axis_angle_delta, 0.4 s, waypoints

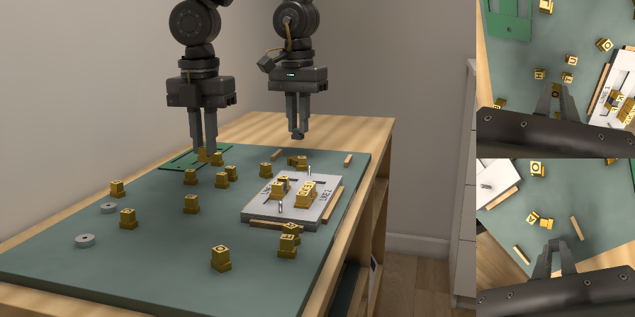R 478 -194 90, -2 -1 -100, 98 -20 -2, 15. L 577 17 90, -3 0 -100, -100 0 3, 15. Base. Camera 165 732 307, 42 -86 -28, -90 -43 -3

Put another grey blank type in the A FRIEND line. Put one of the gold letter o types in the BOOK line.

right position: -0.3 0.4 0.0; rotation: 0.37 0.65 0.66 0.3; gripper: 0.0
left position: -11.2 -1.3 0.3; rotation: 0.00 0.80 0.60 5.3; gripper: 0.0
base: 0.0 0.0 0.0
